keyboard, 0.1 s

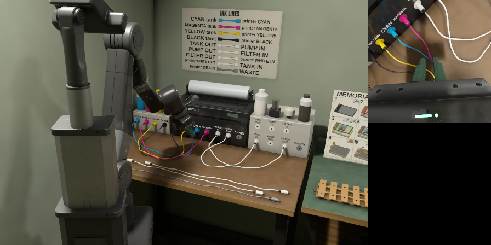R 29 636 1468, 37 86 35, 51 12 -85, 15. Camera 737, 0 37 93, 100 0 0

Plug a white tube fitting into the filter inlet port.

> d19 s17 e3
